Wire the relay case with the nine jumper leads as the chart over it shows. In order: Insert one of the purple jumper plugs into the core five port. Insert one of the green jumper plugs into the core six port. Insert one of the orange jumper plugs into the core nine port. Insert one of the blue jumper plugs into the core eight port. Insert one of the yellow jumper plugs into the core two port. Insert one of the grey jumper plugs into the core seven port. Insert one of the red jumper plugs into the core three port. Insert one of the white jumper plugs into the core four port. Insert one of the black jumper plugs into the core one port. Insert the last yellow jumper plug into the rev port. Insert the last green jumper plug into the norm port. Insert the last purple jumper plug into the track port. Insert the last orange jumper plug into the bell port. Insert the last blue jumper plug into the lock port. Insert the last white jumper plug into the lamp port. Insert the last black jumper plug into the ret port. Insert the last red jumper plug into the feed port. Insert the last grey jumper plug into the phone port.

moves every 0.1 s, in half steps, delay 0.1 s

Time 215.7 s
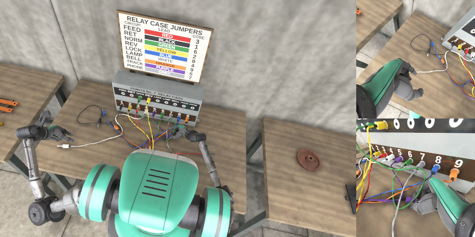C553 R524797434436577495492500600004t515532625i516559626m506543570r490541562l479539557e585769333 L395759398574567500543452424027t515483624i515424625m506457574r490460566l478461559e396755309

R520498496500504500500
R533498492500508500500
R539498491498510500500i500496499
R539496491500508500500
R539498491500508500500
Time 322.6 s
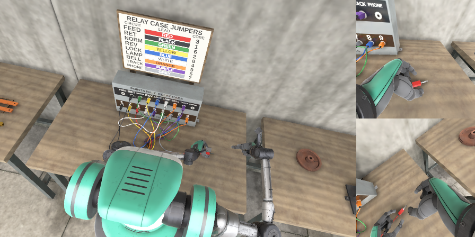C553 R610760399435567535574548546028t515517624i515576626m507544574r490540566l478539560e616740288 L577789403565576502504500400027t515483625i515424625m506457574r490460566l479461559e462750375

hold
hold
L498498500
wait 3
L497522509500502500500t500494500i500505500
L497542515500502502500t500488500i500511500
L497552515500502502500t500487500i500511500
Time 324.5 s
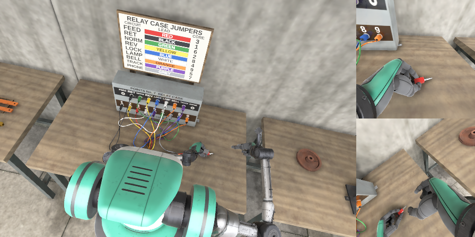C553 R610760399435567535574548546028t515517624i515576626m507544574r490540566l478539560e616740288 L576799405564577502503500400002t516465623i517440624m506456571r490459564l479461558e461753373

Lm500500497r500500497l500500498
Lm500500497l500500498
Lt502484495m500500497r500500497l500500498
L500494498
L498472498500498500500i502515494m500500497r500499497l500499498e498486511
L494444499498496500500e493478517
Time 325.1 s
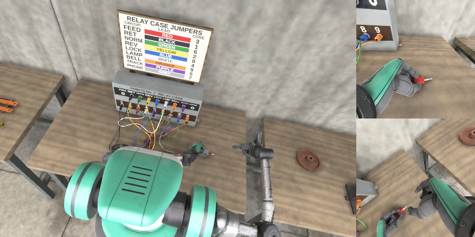C553 R610760399435567535574548546028t515517624i515576626m507544574r490540566l478539560e616740288 L576798405564577502503500400002t515465623i517440624m506456567r490460560l479460554e461753373

L481422497492490501500m500500497r500499498l500499498e489476520
L466412494486482502500e487480519
L454408490482474503500m500499498r499499498l500499498e487482517
L445412489480470501500e488484514
L438418493478468500500e486486513
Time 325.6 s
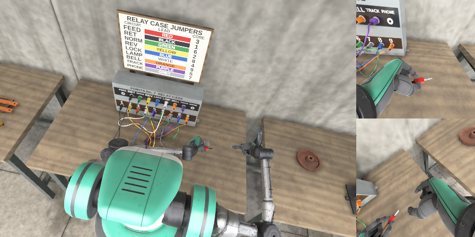C553 R610760399435567535574548546028t515517624i515576626m507544574r490540566l478539560e616740288 L570780404563578503515492401002t515465624i516440624m506456563r490458557l478459552e458748378

L429422498478468500500e480488512
L418428504477468498500e470494511
L410436510479468494500e457494512
L401446515480470491500e439480521
L398450520482470491500e421462526
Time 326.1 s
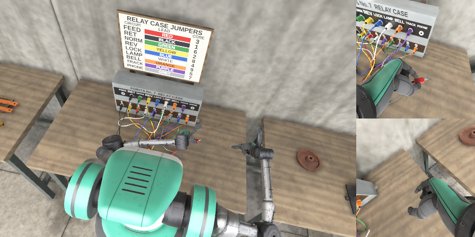C553 R610760399434567535574548546028t515517624i515576626m507544574r490540566l478539560e616740288 L552761404563577506540474412002t515465624i516440624m506455563r490458556l478458551e451746381

L394458523482472489500e416470517
L394462523484474489500e417490500
L393466525483476487500e417504490
L393468525485476486500e418506484
L391468525485474486500e419504480
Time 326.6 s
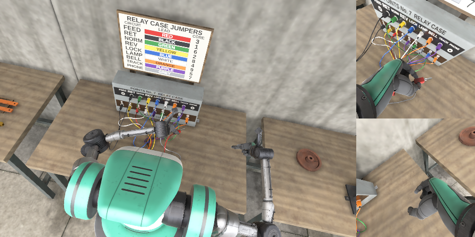C553 R610760399435567535574548546028t515517624i515576626m507544574r490540566l478539560e616740288 L526750410569572510556457429002t515465624i516440624m506455563r490458556l478458551e431741383

L393468525485474486500e423502475
L393468525487476486500e422498471
L393468525489476486500e423498467
L392468523489476484500e424496463
L395470525489476484500e428492460
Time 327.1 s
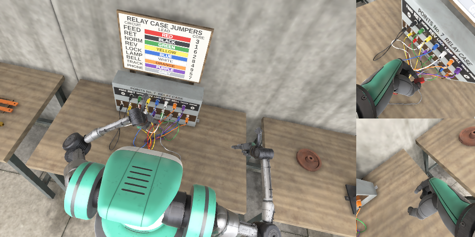C553 R610760399435567535574548546028t515517624i515576626m507544574r490540566l478539560e616740288 L498741417575564518563442448002t515465624i516440624m506455563r490458556l478458551e410742377

L395474529489474482500
L396480531488474480500
L397492536488474478500
L402504542490474475500
L411520548489474473500
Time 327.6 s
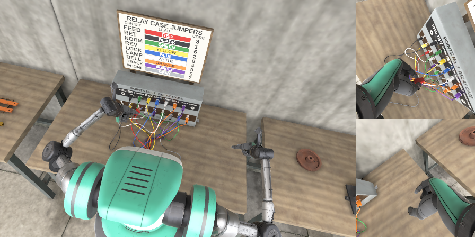C553 R610760399435567535574548546028t515517624i515576626m507544574r490540566l478539560e616740288 L472735425579553530560427469002t515465624i516440624m506455563r490458556l478458551e393740364

L420534553489476473500t503484494r500499500
L431548559489476471500e489530461
L442558561489476471500e503538469
L450564564491478471500
L457562565494480475500
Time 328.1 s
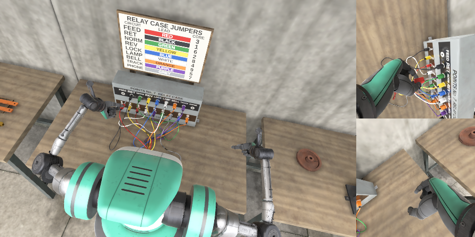C553 R610760399435567535574548546028t515517624i515576626m507544574r490540566l478539560e616740288 L452744440583536543545411489002t516465623i516440624m506455563r490457556l478458551e387746353

L471552564495484481500
L484538560498490486500
L498522547
L503512530500498498500
L505502515
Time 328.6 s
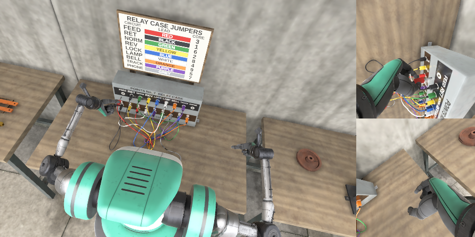C553 R610760399435567535574548546028t515517624i515576626m507544574r490540566l478539560e616740288 L445756455582525551531405497002t516464623i516440624m506455563r490457556l478458551e392751354

hold
hold
hold
hold
L500496514500502500500
L501494526500504500500
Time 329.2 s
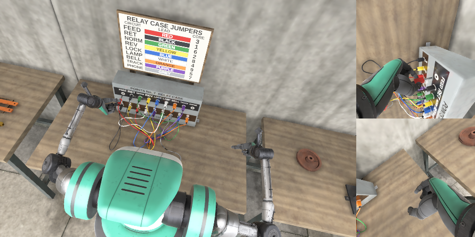C553 R610760399435567535574548546028t515517624i515576626m507544574r490540566l478539560e616740288 L445756457582525551531405497002t516464623i516440624m506455563r490457556l478458551e394751357

L504496534500504500500
L506498532
L505498528
L506498523
L503498516
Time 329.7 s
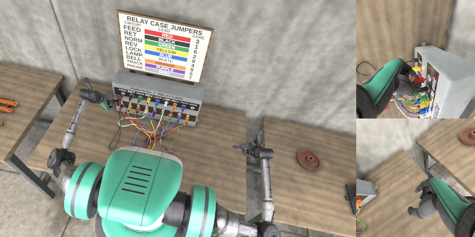C553 R610760399435567535574548546028t515517624i515576626m507544574r490540566l478539560e616740288 L446755464583525549531405497002t516464623i516440624m506455563r490457556l478458551e398749362

hold
hold
L503498504
hold
Lt502489496i502512496
L503498506t501496499i501504499
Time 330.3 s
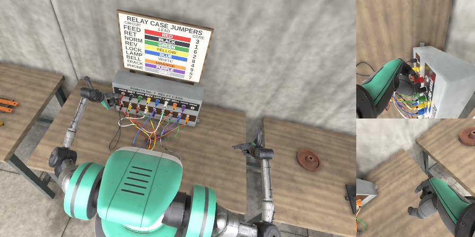C553 R610760399435567535574548546028t515517624i515576626m507544574r490540566l478539560e616740288 L446755466583525550531405497002t515464623i516440624m506455563r490457556l478458551e399749364

L503498508t500501500i500499500
L503500506t500501500i500499500
L499500496t501502500i500499500
L493498471
L487494451t500501500
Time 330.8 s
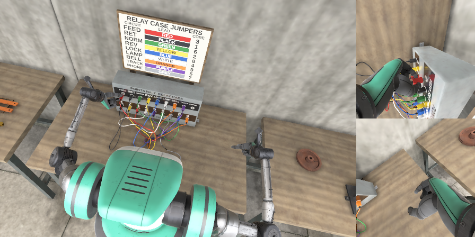C553 R610760399435567535574548546028t515517624i515576626m507544574r490540566l478539560e616740288 L447755466583525550531405497005t515466623i516437625m506455563r490457556l478458551e399749364

L491486461
L501478484t500502500m500500501r500500501l500500501
L507482505t500504500m500501505r500502504l500501504
L509490515t500504501i500499501m500501504r500501503l500501503
L506494521i499499501m500501507r500502506l501502505
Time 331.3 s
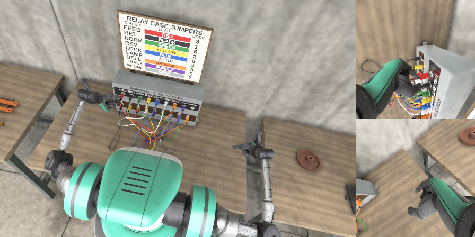C553 R610760399435567535574548546028t515517624i515576626m507544574r490540566l478539560e616740288 L446752461583525550531405497009t515470624i516435625m506456566r490459559l478459554e396749361

L506494525l501501504
L509494529m500500505r500501504l501501503
L512494534i501503499m500500502
L511498530i501505499
Li501507499
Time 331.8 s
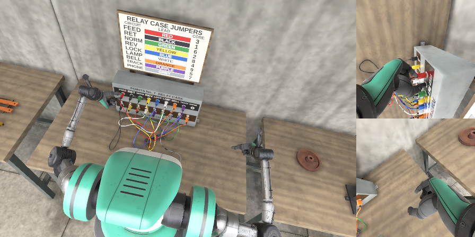C553 R609759398435567535574548546028t515517624i515576626m507544574r490540566l478539560e616740288 L446751465583526549531405498012t515471624i514431626m506457572r490460564l479461557e398748364

Li501507499
Li502509498
L506498513t500503500i502506498
L493500497502500500500t500509500i502500499m500500501r500500501l500500501
L477496474t500511500i502496499m500500502r500500502l500500502
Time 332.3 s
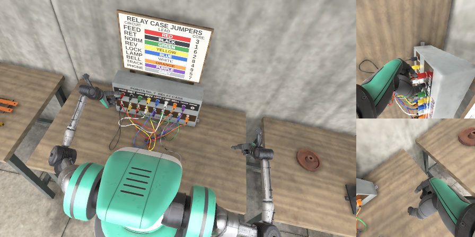C553 R610759398435567535574548546028t515517624i515576626m507544574r490540566l478539560e616740288 L446751465583527549532405498014t515472624i514431625m506457572r490460564l479461558e399747365

L460486446500500500500i501494499
L452470425500502500500i499493500e443492441
L462462423501508508500i499496501m500500501
L482468434503516516500
L502482463506524521500
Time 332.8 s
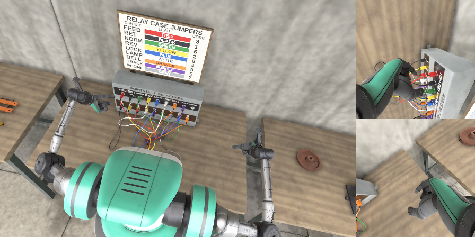C553 R610759399435567535574548546028t515517624i515576626m507544574r490540566l478539560e616740288 L438745450583529547535406496027t515482624i515424625m506457574r490460566l478461559e389746355

L512496490506530525500
L513504502508532525500
L508508501508530525500
L499510494513530526500
L490512490515528526500
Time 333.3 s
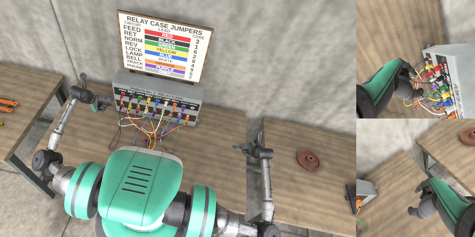C553 R610760399435567535574548546028t515517624i515576626m507544574r490540566l478539560e616740288 L440746447585545528551416479027t515482624i515424625m506457574r490460566l478461559e387742356

L481518483516528524500
L472520479516528524500
L463526472518528521500
L454528468520528521500
L447532463522528521500
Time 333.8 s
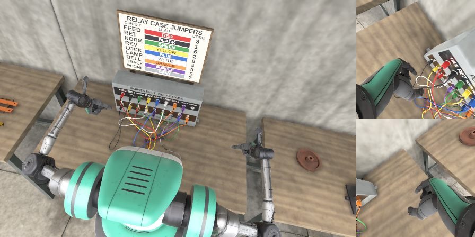C553 R610760399435567535574548546028t515517624i515576626m507544574r490540566l478539560e616740288 L433752441580559515558433454027t515482624i515424625m506457574r490460566l478461559e381739349

L444532461524528518500
L449530464521524515500
L456526469516518511500
L473516482509510506500
L491508494
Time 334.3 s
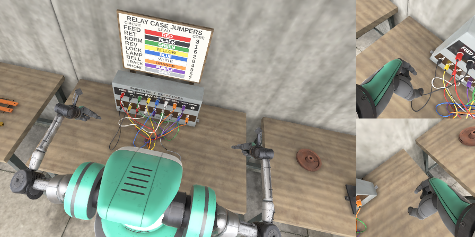C553 R610760399435567535574548546028t515517624i515576626m507544574r490540566l478539560e616740288 L420759432574567511554451432027t515482624i515424625m506457574r490460566l478461559e376741332

hold
hold
B499500500
B490500499
B475501499
B459503498
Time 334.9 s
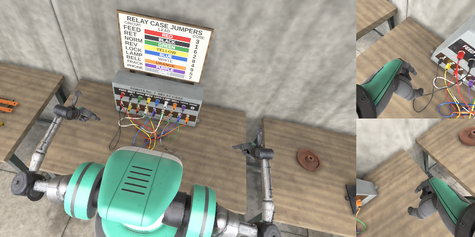C553 R610760399435567535574549546028t515517624i515576626m507544574r490540566l478539560e615740287 L419760432573567511554452431027t515482624i515424625m506457574r490460566l478461559e376743330

B450504497
B448503497
B456502498
B471502499
hold
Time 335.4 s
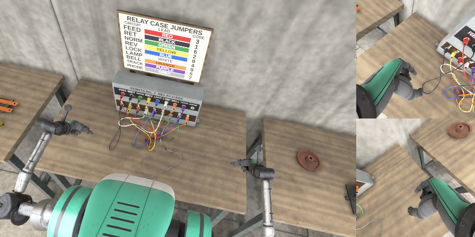C553 R605759373435567536575548546028t515517624i515576626m507544574r490540566l478539560e610740264 L414759407574567511553452430027t515482624i515424625m506457574r490460566l478461559e371743308

hold
hold
hold
hold
hold
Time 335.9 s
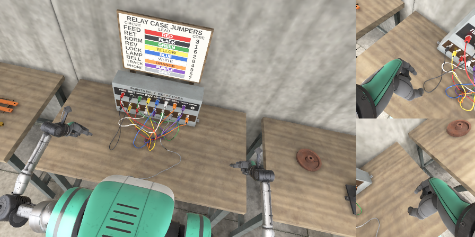C553 R605760373435567536575549545028t515517624i515576626m507544575r490540566l478539560e609740261 L414760408574567510553451431027t515482624i515424625m506457574r490460566l478461559e370743306

hold
hold
hold
hold
R467502500500494500500
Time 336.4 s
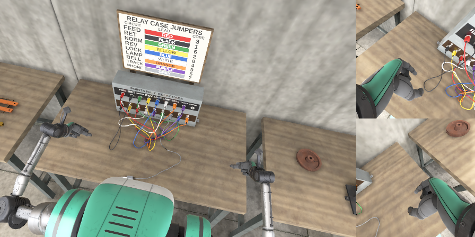C553 R604760372435567536575548545028t515517624i515576626m507544574r490540566l478539560e609740261 L414760407574567510553452431027t515482624i515424625m506457574r490460566l478461559e370743306

R431506503498486502500
R401510506498482502500
R390512508498480502500
R383512507498478502500
R383512507498476502500
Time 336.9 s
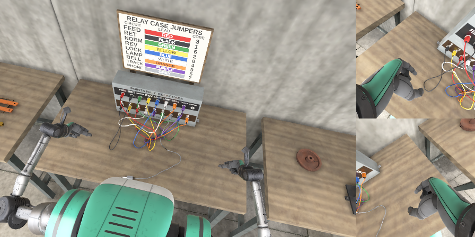C553 R587762373431567528569550553028t515517624i515576626m507544574r490540566l478539560e610740263 L414760406574567510553452431027t515482624i515424625m506457574r490460566l478461559e370743306

R383512505498476502500
R383512505498478502500
R383512505500478502500
R383512505500476500500
R380514502504476497500
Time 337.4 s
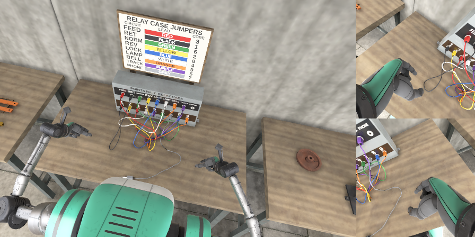C553 R557765373426566512556551565028t515517624i515576626m507544574r490540566l478539560e608744274 L414760406574567510553452431027t515482624i515424625m506457574r490460566l478461559e370743306

R382514500506476497500
R381516496508476497500
R383516493511476494500
R382518487515476493500
R383518485519474492500
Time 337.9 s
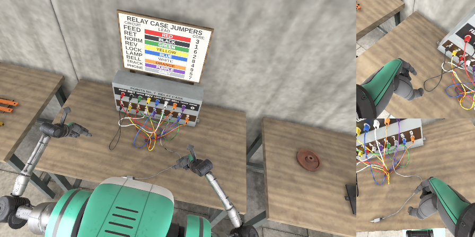C553 R526769372427568500542546578028t515517624i515576626m507544575r490540566l478539560e599755288 L414760407574567510554452431027t515482624i515424625m506457574r490460566l478461559e370743306

R385518481523474492500
R386520478525474491500
R388522476527474491500
R389522474529474493500e454528517
R391524473531474494500e456526512
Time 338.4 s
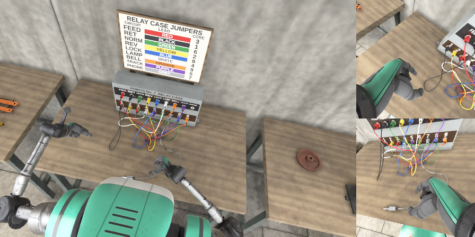C553 R497775368433574498525526593028t515517624i515576626m507544575r490540566l478539560e586764296 L414760406574567510553452431027t515482624i515424625m506457574r490460566l478461559e370743306

R397526472532476496500
R412538478526478497500
R434548482520484498500
R464546490510492500500
R487532496504498501500
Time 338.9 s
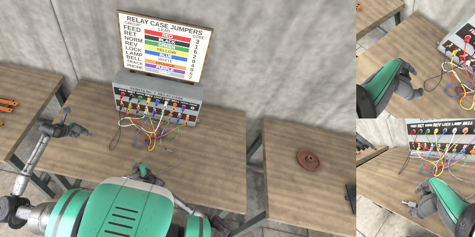C553 R473783362436577503506502600028t515517624i515576626m507544574r490540566l478539560e575771297 L414760406574567510553452431027t515482624i515424625m506457574r490460566l478461559e370743306

R500518500
R502508502500500500500
R502502502
hold
hold
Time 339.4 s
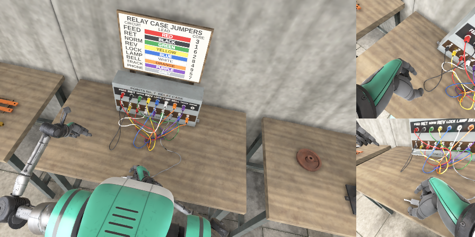C553 R471788362436577503505500600028t515517624i515576626m507544574r490540566l478539560e574772295 L414760406574567510553452431027t515482624i515424625m506457574r490460566l478461559e370743306

R505520507t500503500i499497500
R509542515t500508500i499491500
R507550515t500512500i500487500
R503542508500498500500t500511500i501487500e503500495
R500526502t500510500i501493500e504498499
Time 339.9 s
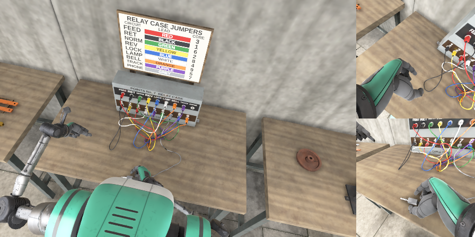C553 R472794364436577503505500600017t515524624i515569626m507544574r490540566l478539560e575772294 L414760406574567510553452431027t515482624i515424625m506457574r490460566l478461559e370743306

Rt500503500i501494500
Rt500503500
Rt500500499i500497499
Rt501508498i501491497m500500498r500500499l501500499
Rt501515495i502485494m500500497r500500497l501500497
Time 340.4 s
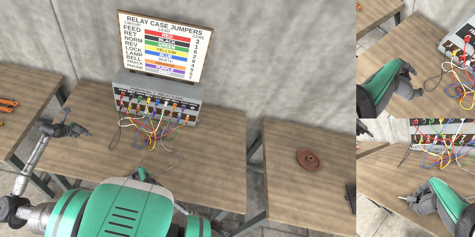C553 R472798364436577503504500600005t515532624i516560626m507544574r490540566l478539560e575772294 L414760406574567510553452431027t515482624i515424625m506457574r490460566l478461559e370743306

Rt502520493i503481492
Ri503482493m500500497r500500497l501500497
Rm500500497r500500497l501500497
Rm500500497
Rt502518494m500500497r500500497l500500498
